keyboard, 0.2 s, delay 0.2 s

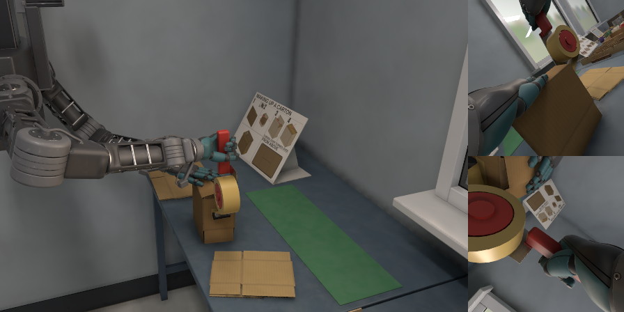R 33 506 1148, 100 7 -2, 1 10 99, 0, tips 34 75 99, 19 39 77, 5 36 68, -9 30 72. L -115 737 1313, 44 89 -14, -85 46 25, 31, tips 56 -103 75, 26 -145 94, 4 -153 102, -18 -144 97. Base. Camera 1652, 0 41 91, 100 -1 0

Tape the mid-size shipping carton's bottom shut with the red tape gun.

L> x15 ring 0 -1 -1
